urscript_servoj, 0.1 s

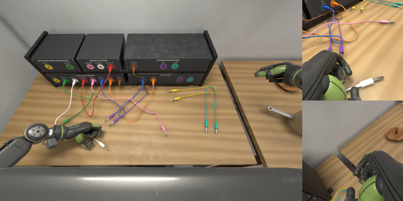R joints 73 98 -83 120 -128 38 -62, 463 -428 262, 54 52 -67, 56 -81 -18, 14, tips 17 27 106, 17 68 108, 6 44 74, -10 40 66, -22 39 59. L joints -33 56 2 112 98 -51 -31, 247 258 28, -30 -43 -85, -82 58 0, 14, tips 17 -26 106, 17 -68 108, 6 -43 74, -10 -40 66, -22 -39 59. Torso joints 447. Base. Head 0 58. Camera 89 0 641, 53 0 -85, 0 -100 0
servoj([1.2658, 1.7144, -1.4561, 2.0874, -2.2382, 0.6659, -1.0877]) # right
rq_move(217) # right
set_thumb([0.017, 0.027, 0.106]) # right
set_index([0.017, 0.068, 0.108]) # right
set_middle([0.006, 0.044, 0.074]) # right
set_ring([-0.010, 0.040, 0.066]) # right
set_little([-0.022, 0.039, 0.059]) # right
servoj([-0.5744, 0.9813, 0.0402, 1.9577, 1.7039, -0.8855, -0.5478]) # left
rq_move(217) # left
set_thumb([0.017, -0.026, 0.106]) # left
set_index([0.017, -0.068, 0.108]) # left
set_middle([0.006, -0.043, 0.074]) # left
set_ring([-0.010, -0.040, 0.066]) # left
set_little([-0.022, -0.039, 0.059]) # left
set_torso([0.447])
set_base([0.000, 0.000, 0.0000])
set_head([0.0018, 1.0171])

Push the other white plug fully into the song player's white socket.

set_thumb([0.017, 0.026, 0.106]) # right
set_little([-0.022, 0.040, 0.058]) # right
servoj([-0.5769, 0.9772, 0.0362, 1.9606, 1.6975, -0.8807, -0.5471]) # left
rq_move(216) # left
set_index([0.018, -0.068, 0.107]) # left
set_little([-0.021, -0.039, 0.059]) # left
set_base([0.000, 0.000, -0.0001])
